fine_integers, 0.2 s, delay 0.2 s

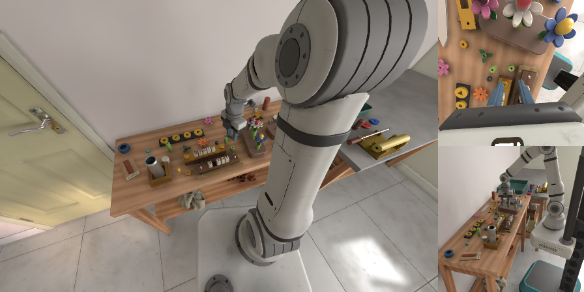R 459 52 128, 3 -1 -100, -84 -54 -2, 32. Base. Camera -1 145 647, 61 -4 -79, -7 -100 0
45905,5213,12796,-27524,15014,-431,3193,0,0,0

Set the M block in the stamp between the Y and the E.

53372,515,17433,-29555,10879,-950,3193,1,0,1
